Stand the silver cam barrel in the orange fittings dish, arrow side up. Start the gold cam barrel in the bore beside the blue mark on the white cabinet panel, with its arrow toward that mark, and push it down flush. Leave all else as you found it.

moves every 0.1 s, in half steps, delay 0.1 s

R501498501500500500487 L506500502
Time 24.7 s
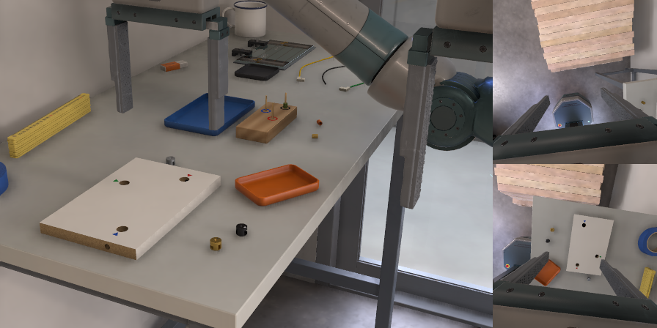C525 R476585468500600500409500542128e498540547 L551568371500600500409500542128e621539402

R502504515e505500510
R501516538500500500471e512506532
R497530572e522514562
R495544602500500500471e538516590
R491554625e546526608
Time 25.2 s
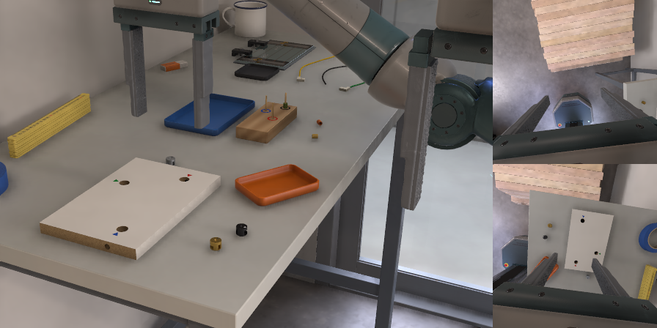C525 R475589477500600500409500542057e501542555 L551568371500600500409500542128e621539402

R491560637500500500476e547542613 L503498503
R492564642e547558613
R492570639501500501496e549562607
R493578622e547556592
R496584595
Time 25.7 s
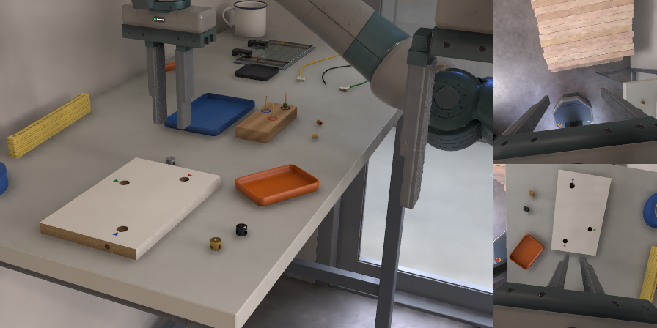C525 R473602502500600499409501542029e511551577 L551568371500600500409500542128e620539402

R498576565
R501558535
R501536517
hold
hold
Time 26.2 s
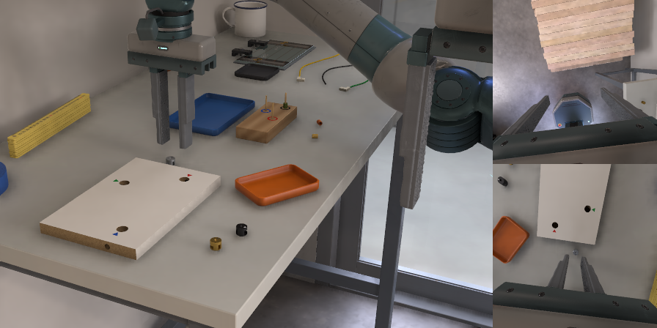C525 R473614510500600500409500542029e515556584 L551568371500600500409500542128e620539402

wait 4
R504496501
hold
hold
hold
R501498499
R498506487
R493516478
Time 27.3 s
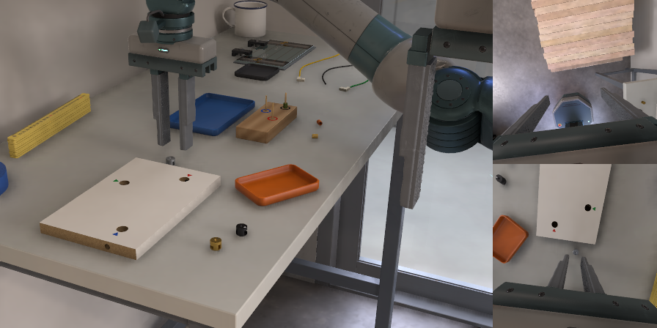C525 R473614510500600500409500542029e515556584 L551568371500600500409500542128e620539402

R493524478
R495524485
R500518494
R501512499 L506498502
hold
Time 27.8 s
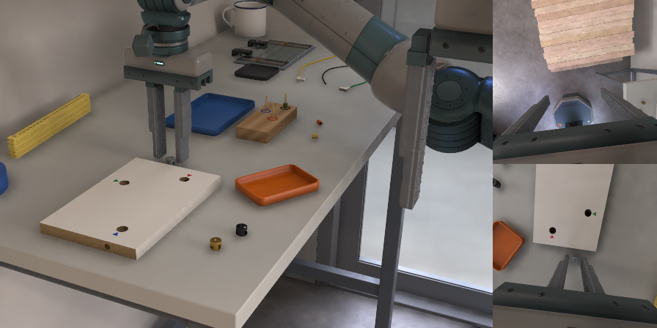C525 R472618507500600500409500542029e512557582 L551568371500600500409500542128e620539402

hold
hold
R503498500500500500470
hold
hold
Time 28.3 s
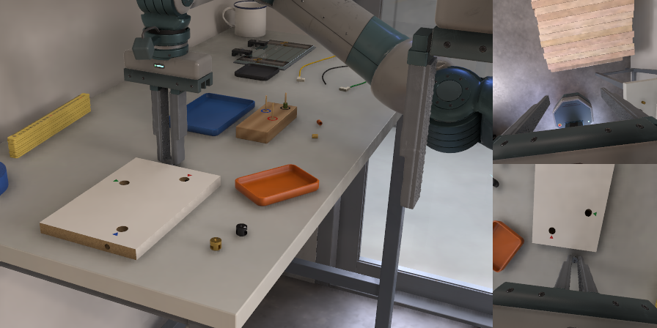C525 R472619507500600500409500542013e512557582 L551568371500600500409500542128e620539402

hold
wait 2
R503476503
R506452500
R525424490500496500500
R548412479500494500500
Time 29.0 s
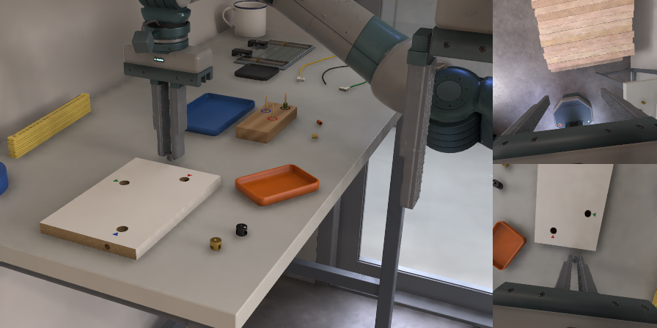C525 R472613507500600500409500542014e512556581 L551568371500600500409500542128e620539402

R580426464500490500500
R605450451500488500500
R620474443499486499500
R628490440499484499500
R631498437499484499500
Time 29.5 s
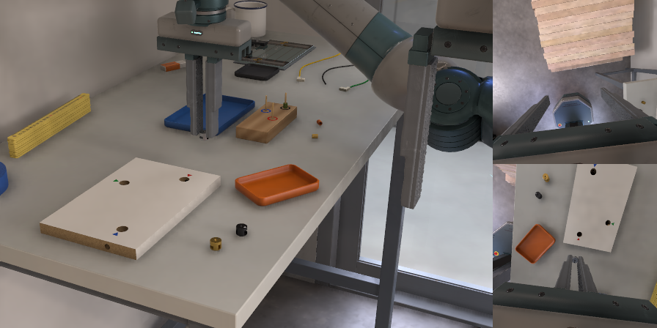C525 R490604497499600500406499534013e513550578 L551568371500600500409500542128e620539402

R632504438500484497500
R620522443
R601538453498490496500
R569546470
R540542485
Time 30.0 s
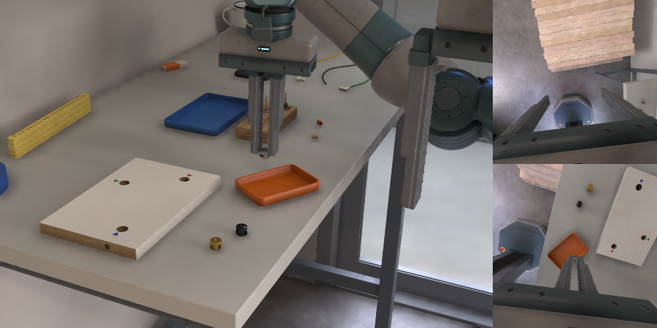C525 R511608487499600501404499527013e510545571 L551568371500600500409500542128e620539402

R519530493
hold
hold
hold
hold
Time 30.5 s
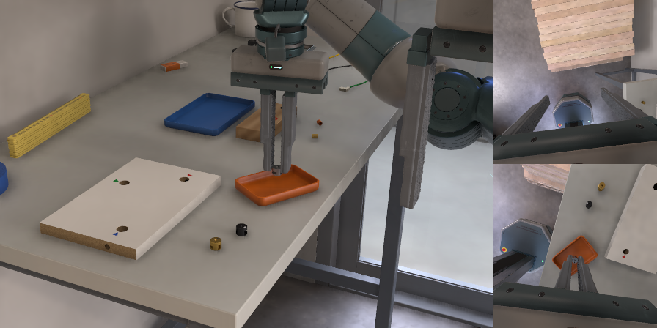C525 R513612486500600500403500526013e508547571 L551568371500600500409500542128e620539402

hold
R501510501
R501522501
R501528501
R501526501
R501518501
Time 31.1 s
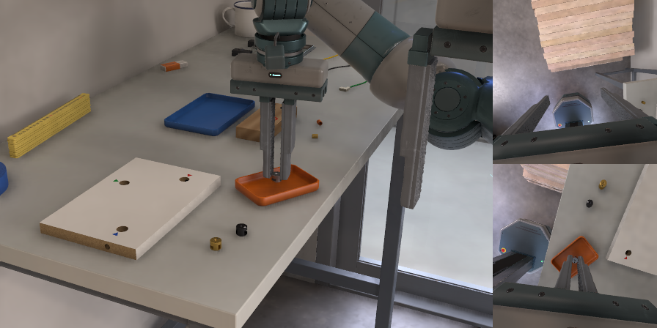C525 R513616486501600500403501526013e507548571 L551568371500600500409500542128e620539402

R501512501499500501513
hold
hold
hold
hold
hold
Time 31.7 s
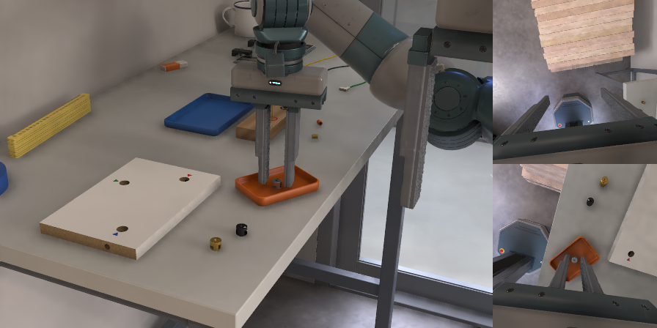C525 R513618486500600500403500526026e507549571 L551568371500600500409500542128e620539402

R503474500
R500450494
R487430470500498500500
R474424439500496500500
R458442409501492499500
R446464386500488500503
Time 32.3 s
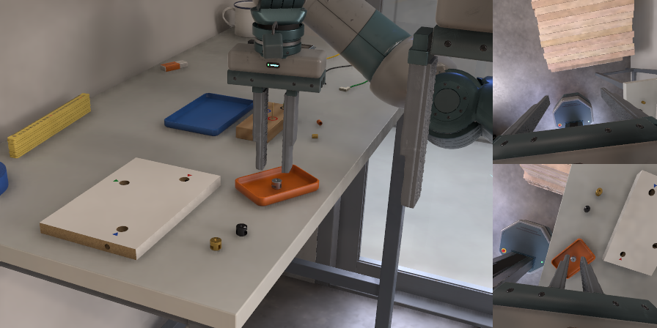C525 R510608481500600500403500525026e506542564 L551567371500600500409500542128e620539402

R441484373500486500500
R438494368499484501500
R436504366499484501500
R438514371499484501500
R450534394497488500500
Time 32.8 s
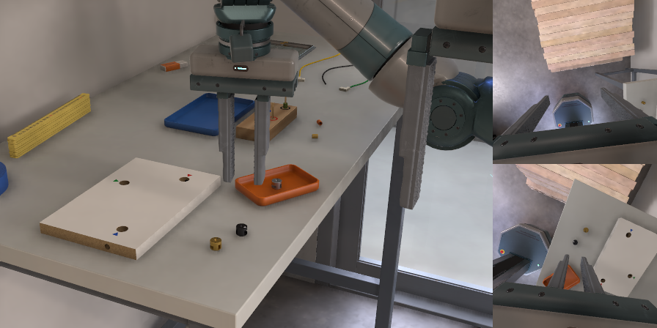C525 R498605457501600501401500516029e500533539 L551568371500600500409500542128e620539402

R463548422497492500500
R479550455496494502500
R490538478
R498522493
R501510499499500501500
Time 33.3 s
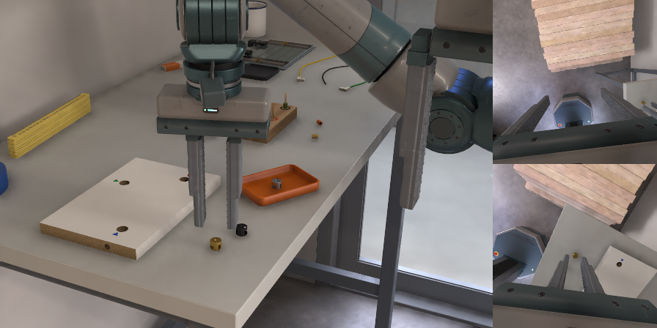C525 R492613445500600501401500511029e496534529 L551568371500600500409500542128e620539402

hold
hold
hold
hold
R501506501
R501516501
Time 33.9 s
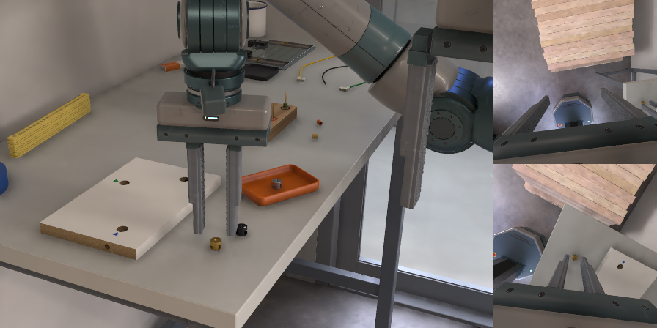C525 R492614445500600500401500511029e496534529 L551568371500600500409500542128e620539402

R501522501
R501522501e495506493
R501518501e497504495
R503512500e497502495
Re498502496
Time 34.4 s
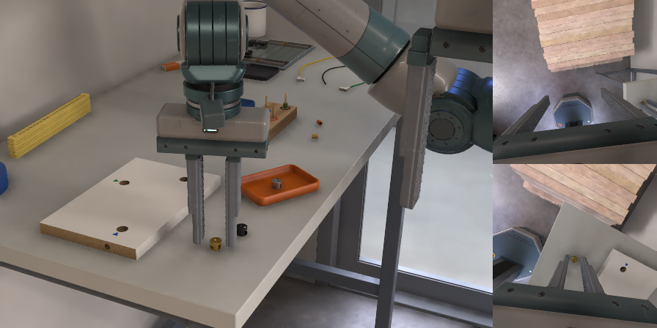C525 R492619445500600500401500511029e495535528 L551568371500600500409500542128e620539402

hold
R503500503
R503498503500500500470
hold
hold
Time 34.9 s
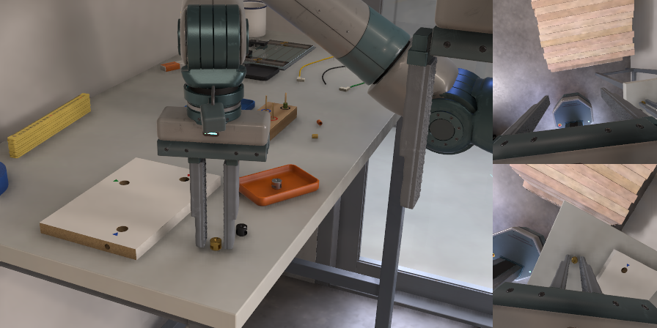C525 R492619445500600500401500511013e495535528 L551568371500600500409500542128e620539403

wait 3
R501492501
R503484500500504500500
R503476500500514500500
R501470501500528500500
R497464503500548500500
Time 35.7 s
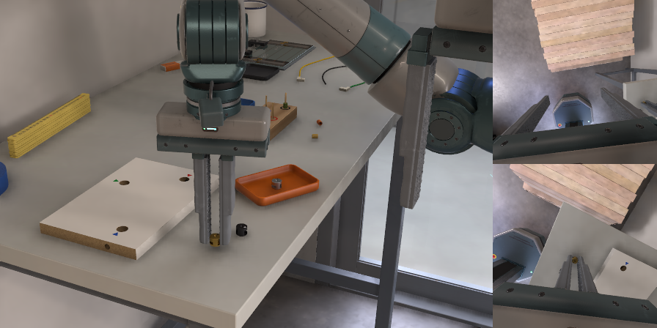C525 R492617445500600500401500517013e497534528 L551568371500600500409500542128e620539403

R493458505500568500500
R485456505500592500500
R475458507500610500500
R464464511501622501500e525468496
R457470513501630501500e517478496
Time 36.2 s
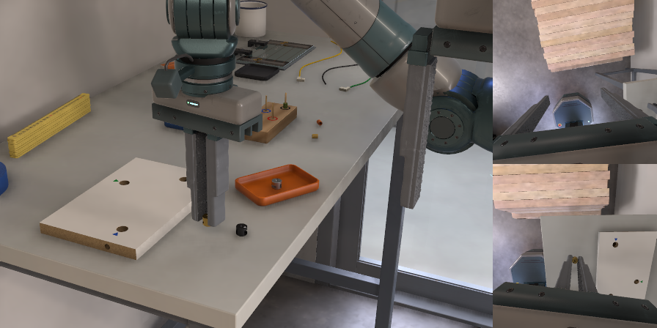C525 R488609446501600500427500569013e503526528 L551568371500600500409500542128e620539403

R451480513500632503500e504494498
R447486515500634503500e497502500
R447490515500634503500e496504499
R446494516499636501500e493506499
R447496515500636500500e497502495
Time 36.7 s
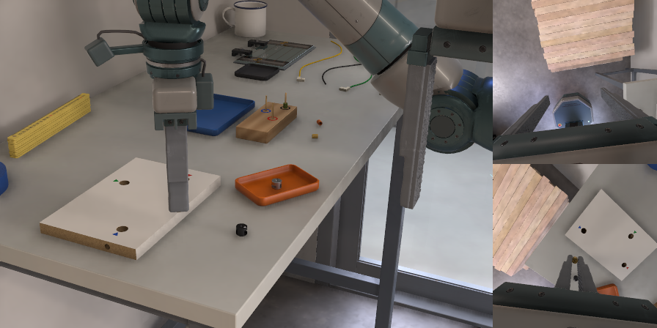C525 R478607448500600500507500600013e503526529 L551568371500600500409500542128e620539402

R446498516500636500500e493506493
R447500515500636500500e495504490
R449500516500634503500e492506491
R453502514500630503500e494504489
R457504513500624503500
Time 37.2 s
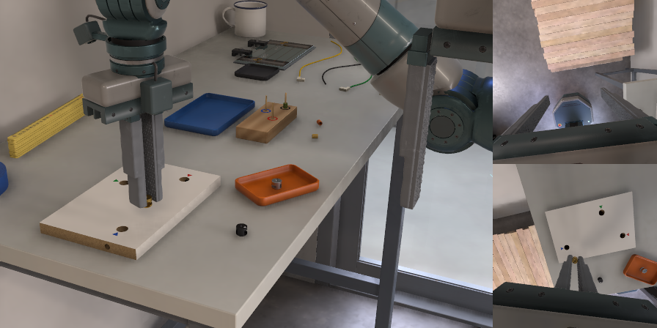C525 R468607451500600500582500557013e502526528 L551568371500600500409500542128e620539402

R464506511500608500500
R471508509499590501500
R481510507500564500500
R488510505499544501500
R495510503
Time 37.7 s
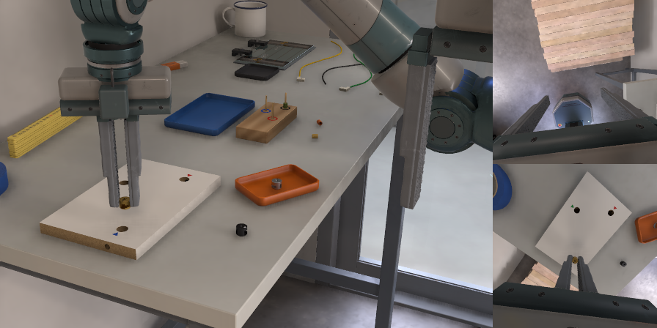C525 R462609452500600500600500503013e504524525 L551568371500600500409500542128e621539402

hold
R501504501
R501500501500502500500
hold
hold
R504498501
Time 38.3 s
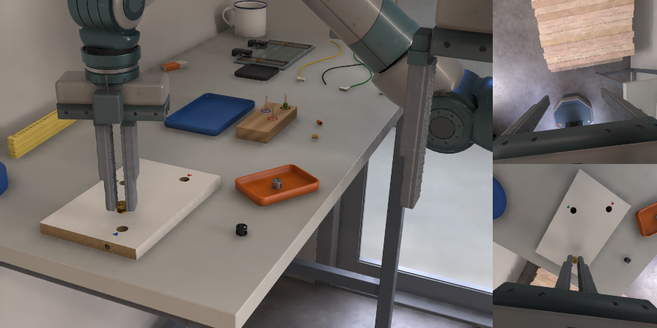C525 R462611453500600500600500497013e504524525 L551568371500600500409500542128e621539402

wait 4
R502502494
R503508487
R503512481
R503514481
R502514486
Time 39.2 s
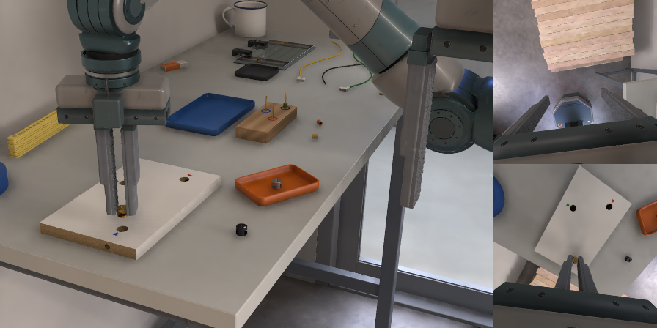C525 R462612451500600500600500497013e503524523 L551568371500600500409500542128e621539402

R502512491
R503508497
R503504500
hold
hold
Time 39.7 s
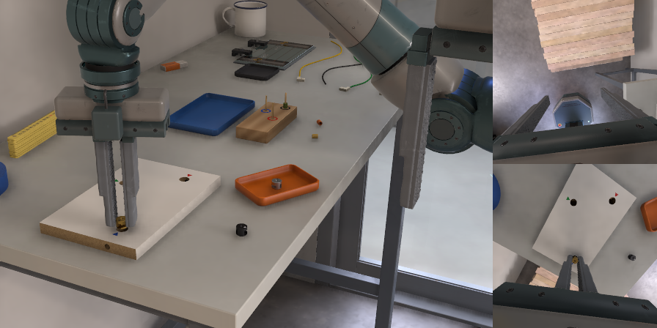C525 R462614449500600500600500497013e502525522 L551568371500600500409500542128e621539402

hold
R501500501
R501502501
hold
R503502503
R504502501
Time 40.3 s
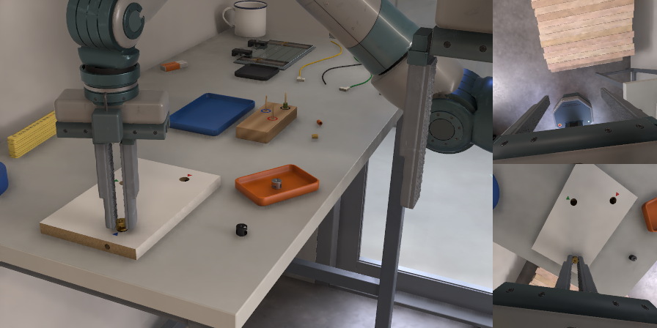C525 R462615449500600500600500497013e502525522 L551568371500600500409500542128e621539402

R504502501
hold
hold
R501500501
hold
R501498501500500500510
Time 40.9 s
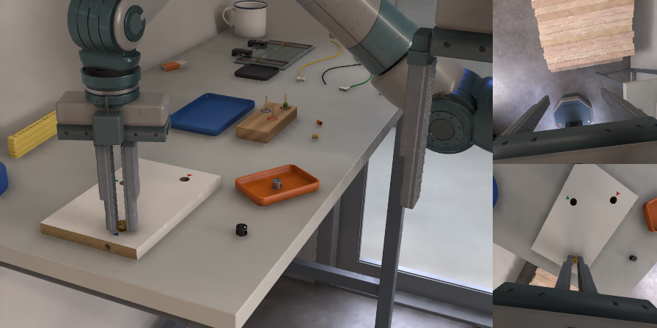C525 R462616449500600500600500497013e502525522 L551568371500600500409500542128e621539402

hold
hold
hold
R503492500
R503482500
R503476500
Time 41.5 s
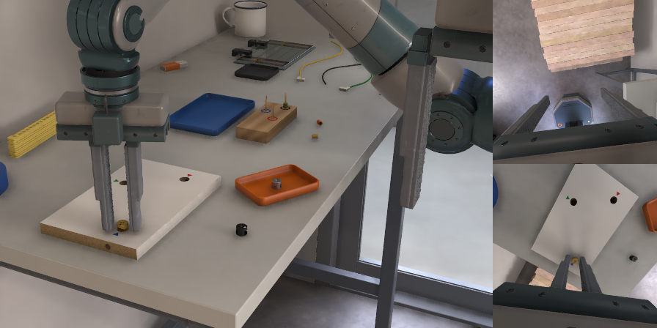C525 R462615449500600500600500497023e502525521 L551568371500600500409500542128e621539402

R504476501
hold
R501490501
hold
hold
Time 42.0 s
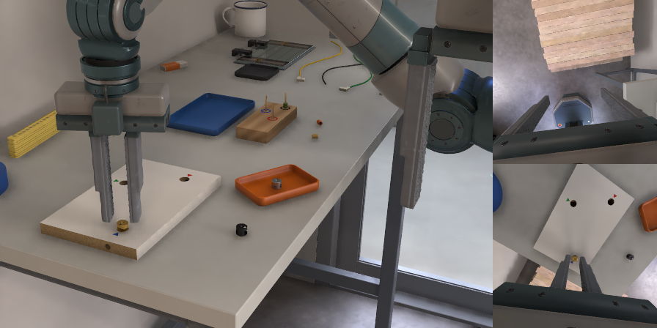C525 R462613449500600500600500497023e503524522 L551568371500600500409500542128e621539402

R503498500500500500476
R504498501
hold
hold
R501500501
R501506501
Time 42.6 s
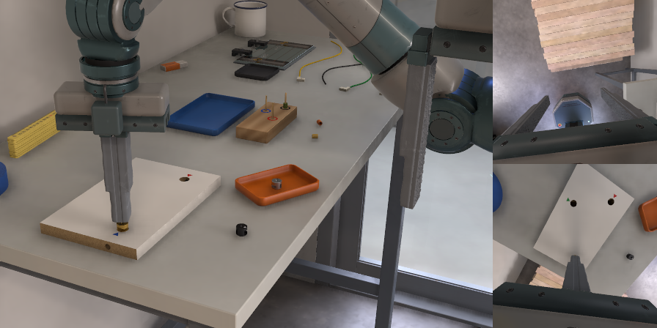C525 R462613449500600500600500497000e503524522 L551568371500600500409500542128e621539402

R501514501
R501516501
R501518501
R504516501
R504518501
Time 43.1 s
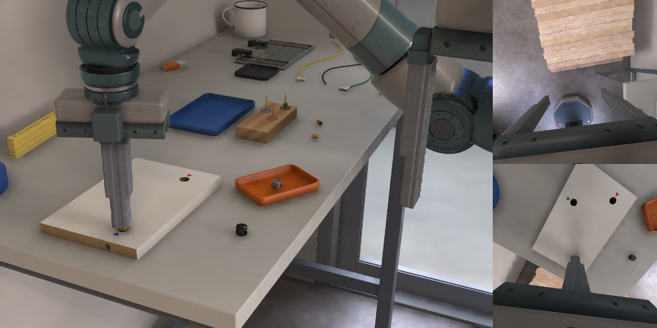C525 R462615449500600500600500497000e502525521 L551567371500600500409500542128e620539402

R504518501
R503518503
hold
hold
hold
hold
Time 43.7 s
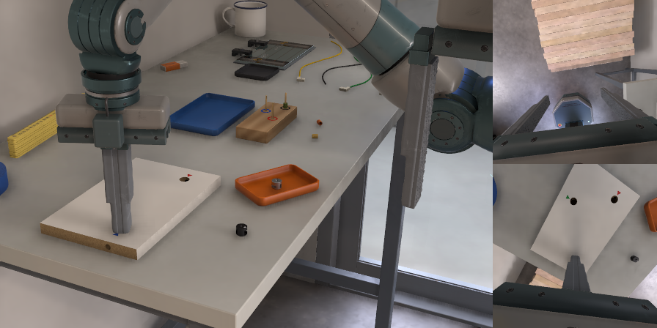C525 R462617449500600500600500497000e501526521 L551568371500600500409500542128e620539402

R503488500
R503464500500500500540
R503428500500500500540
R504396501499500501540
R504394501500500500540e517482502
R504412501
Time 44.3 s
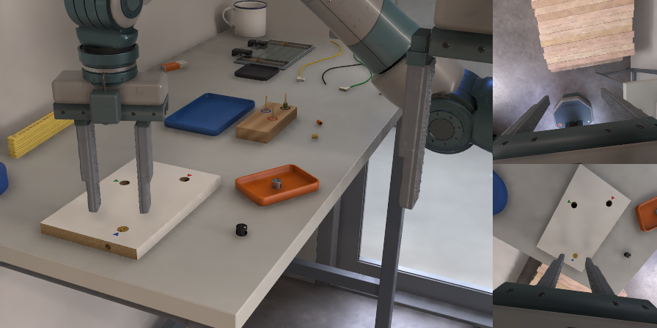C525 R462605449500600500600500497080e505523522 L551567371500600500409500542128e620539402

R501442501
hold
hold
hold
hold
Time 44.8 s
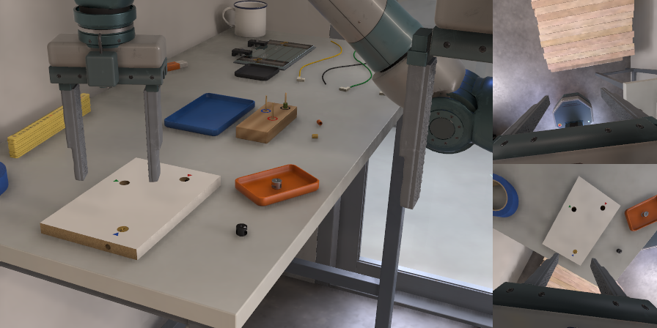C525 R462598449501600500600499497080e506522522 L551568371500600500409500542128e620539402

hold
hold
hold
hold
hold
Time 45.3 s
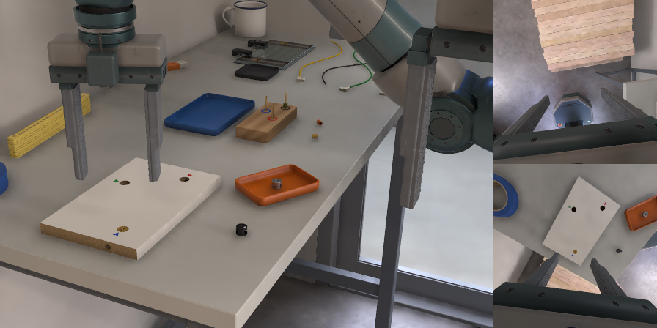C525 R462598449501600500600499497080e506522522 L551568371500600500409500542128e620539402

hold
hold
hold
hold
hold
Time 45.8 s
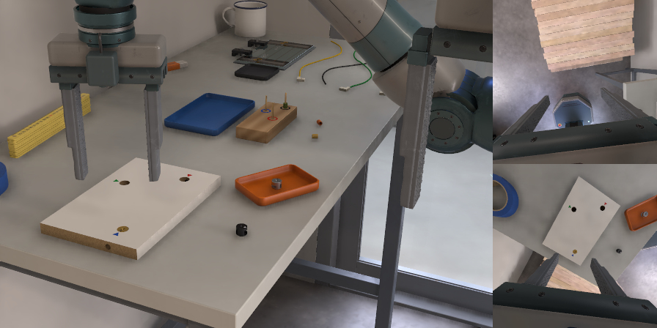C525 R462598449501600500600499497080e506522522 L551568371500600500409500542128e621539402

done
